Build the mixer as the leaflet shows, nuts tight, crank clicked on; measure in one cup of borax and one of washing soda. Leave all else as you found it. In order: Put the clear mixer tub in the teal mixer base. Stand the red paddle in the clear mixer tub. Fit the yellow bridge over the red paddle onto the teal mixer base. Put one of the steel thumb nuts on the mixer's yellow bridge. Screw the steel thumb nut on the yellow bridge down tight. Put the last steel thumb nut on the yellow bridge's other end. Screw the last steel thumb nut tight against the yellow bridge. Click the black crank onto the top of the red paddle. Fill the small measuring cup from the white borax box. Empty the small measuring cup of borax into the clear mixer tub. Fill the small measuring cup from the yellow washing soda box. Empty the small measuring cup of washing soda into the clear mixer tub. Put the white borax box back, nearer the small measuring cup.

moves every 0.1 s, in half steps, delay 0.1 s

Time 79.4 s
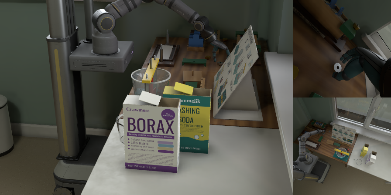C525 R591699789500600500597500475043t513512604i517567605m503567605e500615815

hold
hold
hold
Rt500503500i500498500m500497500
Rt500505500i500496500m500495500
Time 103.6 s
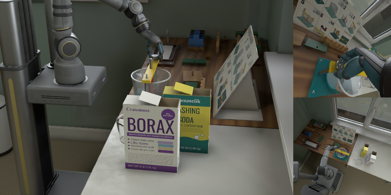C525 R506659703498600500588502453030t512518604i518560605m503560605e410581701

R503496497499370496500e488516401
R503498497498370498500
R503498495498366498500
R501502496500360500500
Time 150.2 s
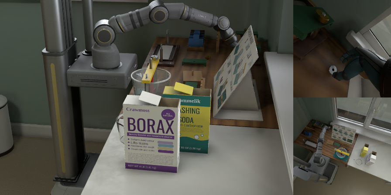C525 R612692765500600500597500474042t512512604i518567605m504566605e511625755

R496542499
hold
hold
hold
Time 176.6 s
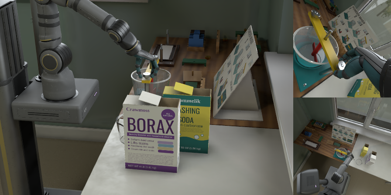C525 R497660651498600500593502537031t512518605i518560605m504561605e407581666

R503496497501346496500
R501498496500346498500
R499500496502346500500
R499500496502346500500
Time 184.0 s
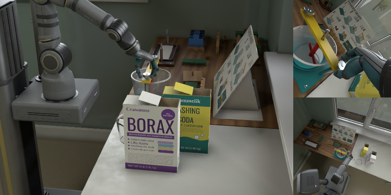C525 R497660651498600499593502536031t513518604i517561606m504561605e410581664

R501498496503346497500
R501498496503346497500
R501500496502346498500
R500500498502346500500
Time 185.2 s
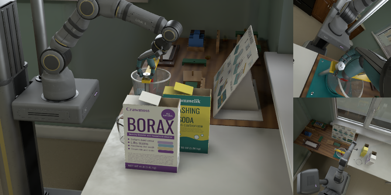C525 R497660651500600500413500550031t513518604i517561606m504561605e448594659

hold
hold
Rt500501500
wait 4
R498500500500510500500t499500500i500494500m500496500
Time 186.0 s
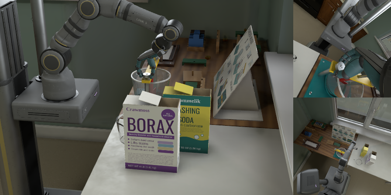C525 R497660651500600500412500548031t513518604i517561606m504561605e448594659

R498500500500524500500t499500500i500493500m500495500
R498500500500564500500t500499500i500493500m500495500
R500500500500602500500t501500500i500493500m500495500
R500498502500632500500i500498499m500495500
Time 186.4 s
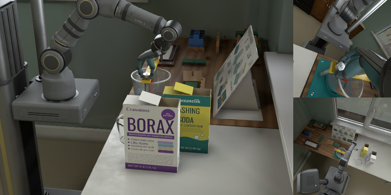C525 R497660651500600500427500568025t513517604i518554606m504556606e446593658

R500498500500646500500t500504499i500495498m500499499
R502498500500652500500t501512498i500491497m500496498
R502498498502654500500t501519496i499486496m500494497
R502498498502654498500t502519495i499485495m500492497
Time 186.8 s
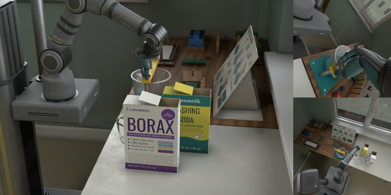C525 R497660651500600499486501599022t513520604i518553606m504556606e439589657

R502498498500654498500
R503498497500656500500i499485494
R503498497500654500500
R501498496500652500500
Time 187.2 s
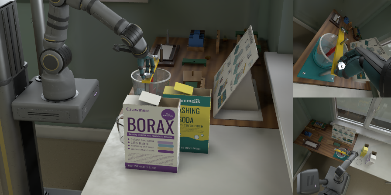C525 R497660652499600499570501571020t513522604i519552606m504556606e417581662

R499498494500650498500
R499498494498640498500
R499498494499630496500t502515496i498484494m500490496
R499498494499620496500
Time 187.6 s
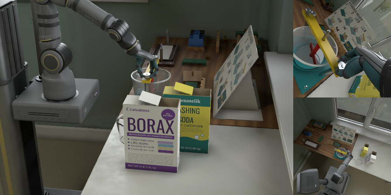C525 R498660652498600500600502503020t513523604i519554606m504558606e403581668

R499498494498616498500
R497498493498616500500
R497498493498624500500e536514584
R495498493498636502500
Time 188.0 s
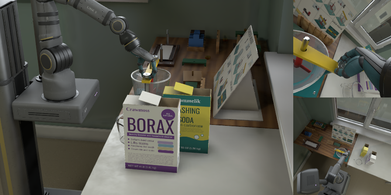C525 R498660652499600501583501444020t514523604i518554606m503557606e404583679

R495500493498644502500e577514550
R495498493496644501500
R493496494496642499500e602532558
R493496496498644500500t498514495i498482493e614552575
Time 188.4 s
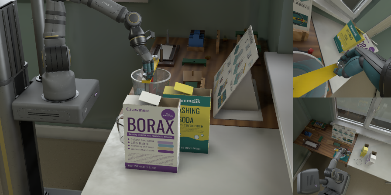C525 R499660651500600501523501403020t516522604i518554606m503555605e417585687

R492498498500648502500e625570580
R494500501502652502500t496516495m501493498e634580559
R493500503502652502500
R493500503502652502500
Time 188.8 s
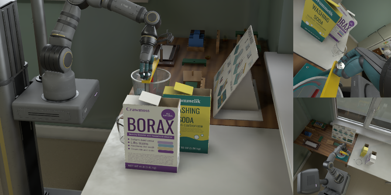C525 R498660650501600500455500411020t516521604i517553606m504554605e431593696

R495500505502636502500e607564481
R495500505503594503500
R497498505t496518495i500485494m500495498
hold
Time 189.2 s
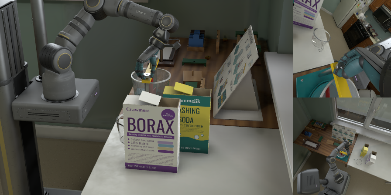C525 R498660650501600500408500460020t515520604i517552605m504554605e450604695

hold
hold
R501498506500490502500t497516496i500488496m500496499
R503498507500474502500t499507498i500495498m500498499
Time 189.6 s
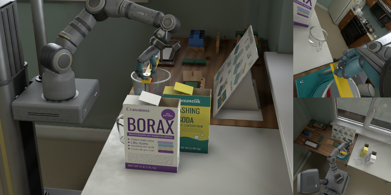C525 R498660650500600500407500462021t514520604i517552605m504554605e450604695

R503498507500436500500t500499500i499500500m500501500
R503498507500398500500i499501500e423454521
R501498506500366500500t499498500i499501500m500501500
R501498504500350502500t499497500i500500499m500502500
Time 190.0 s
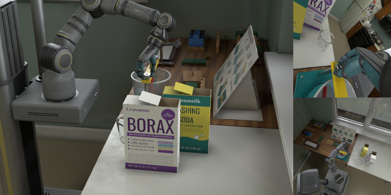C525 R498660650501600500424500435025t515518604i517556606m504556605e446602697

R502498502500346502500t499496500i500501499m500504500e366416459
R502498502500344502500i500501499
R503502505500348502500t500499500e373432418
R501506504500350502500t500501500e386458441
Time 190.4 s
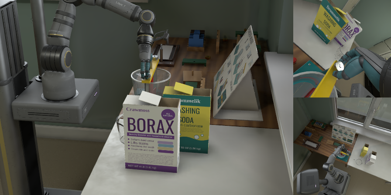C525 R498659651501600500504500400031t514515604i517558605m504560605e421587690

R501508504500352502500
R499504504500352502500i500499500
R500500502500360500500
R500500500498370498500
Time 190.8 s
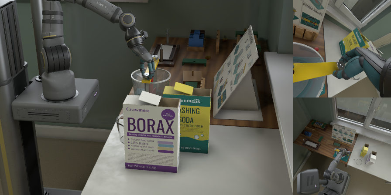C525 R498660652499600501574501432031t514516604i517560605m504560605e406583682

R500500498498380498500i500497500
R500500498498384498500i500496500
R499500496498386500500
R499500496500380500500i500496500
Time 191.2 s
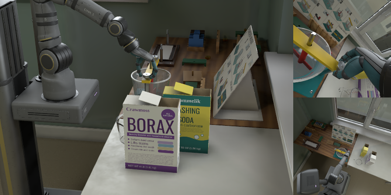C525 R498660652499600500599501489031t514516604i517558606m504560605e402581669

R499500496500368500500i500496499
R500500498500356498500
R500498498501348496500
R498498500503346497500i501492498
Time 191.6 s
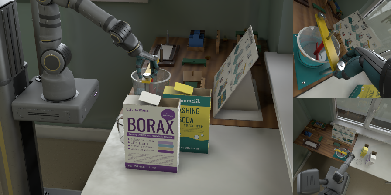C525 R498660651499600499582501557033t514516604i515563606m504560605e413581663

R496498501502344498500i502489498
R491498502502344500500i503487498
R485498505502342502500i505486497
R478498507501340504500i506486497
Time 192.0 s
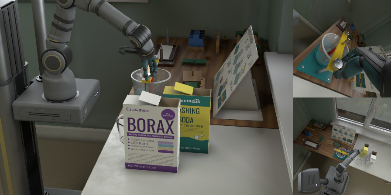C525 R502660650503600498517501598032t514516604i511562606m503560605e433586660

R468498505501340506500i507486497m501500500
R476498499500342502500i504493498m501501500
R498502491499344504500i502494498
R506500493499364504500i501498499
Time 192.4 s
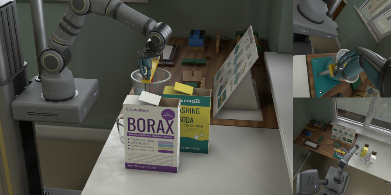C525 R497660651501600500438501578028t514516605i519553604m504560605e445592659

R503498495500408502500t500501500i501499500
Ri500499500
Ri500499500
Ri499499500
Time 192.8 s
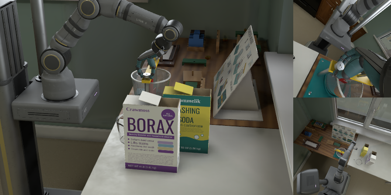C525 R497660651500600501412500548029t514516605i520555605m504560605e449594660

Ri499499500
Ri499499500
R500500498500504500500t498506500i499501500m500495500
R500500498500512500500
R500500498500538500500t499505500i499501500m500495500
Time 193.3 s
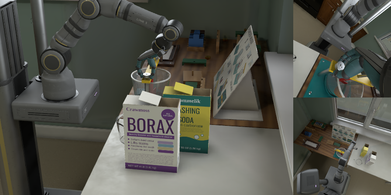C525 R498660651500600500413500549026t513519605i518557605m504558605e449594660

R498500500500578500500t499500500
R498500500500616500500t501508498i500496499m500498499
R498500500500640500500t502516496i500491498m500496498
R498498500500650500500t504523493i499488497m500494498
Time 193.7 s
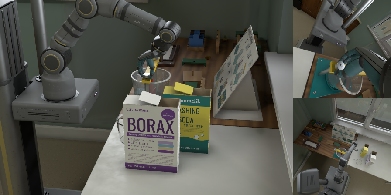C525 R498660651501600500438501579024t511520605i518556605m504556605e444591658

R498498500502654500500i499489497m500494498
R498498502502654500500i499488497m500493498
R498498502502654500500t505521494
R498498502502654500500t506521494
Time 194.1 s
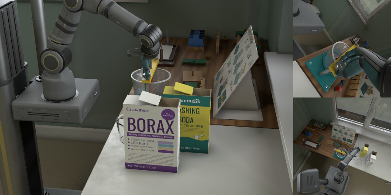C525 R498660651501600499504501600022t511521604i518556605m504555605e434586658

R500498502502656500500
R498500502502656500500
R498500502500656500500
R500500502500648498500e402500541
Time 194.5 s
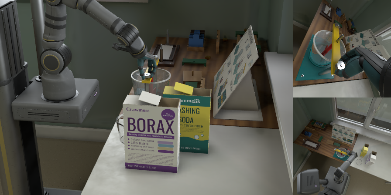C525 R498660651499600499576501565022t511522604i518556605m504555605e416581662

R500500502498636498500
R500500502499626496500
R502500502498618498500
R502500502498618498500t505519494i499486495m500492497
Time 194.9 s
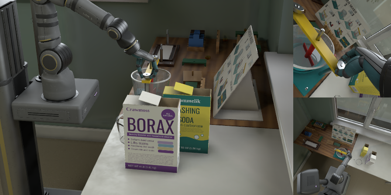C525 R498660651499600500599501487022t512523604i518557606m503556605e402582672

R502500500498620500500e528514593
R502500500498630500500
R502500498498640500500e572522580
R502498498498650500500
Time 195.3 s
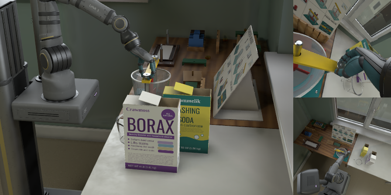C525 R498660651499600501578501437021t513523604i517557605m503556605e405583682

R502496498498654500500e609542578
R502498498498654500500
R502500498498654500500
R500500498500654502500
